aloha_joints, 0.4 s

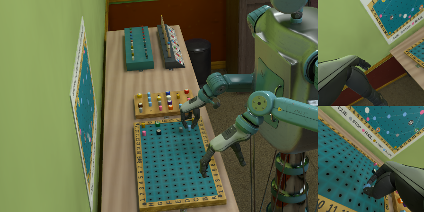R joints -19 13 -8 130 -14 -73 35, 336 -262 79, 6 -2 -100, 94 -34 6, 3, tips 15 33 124, 16 58 126, 6 44 64. L joints 88 84 -80 129 66 -69 50, 416 344 328, 0 0 -100, -100 0 0, 96, tips 15 12 123, 21 -106 124, 4 -106 125. Torso joints 439. Base. Camera 815 1382 1189, -18 -84 -51, -97 25 -6
[1.542, 1.461, -1.401, 2.257, 1.146, -1.208, 0.870, 1.00, 0.015, 0.012, 0.123, 0.021, -0.106, 0.124, 0.004, -0.106, 0.125, -0.330, 0.223, -0.145, 2.275, -0.248, -1.275, 0.616, 0.03, 0.015, 0.033, 0.124, 0.016, 0.058, 0.126, 0.006, 0.044, 0.064, 0.439, 0.000, 0.000, 0.000]

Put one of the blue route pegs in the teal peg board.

[1.540, 1.462, -1.403, 2.258, 1.143, -1.205, 0.871, 1.00, 0.015, 0.012, 0.123, 0.021, -0.106, 0.124, 0.004, -0.106, 0.125, -0.313, 0.226, -0.223, 2.200, -0.306, -1.238, 0.689, 0.00, 0.016, 0.041, 0.122, 0.017, 0.051, 0.123, 0.006, 0.044, 0.064, 0.440, 0.000, 0.000, 0.000]
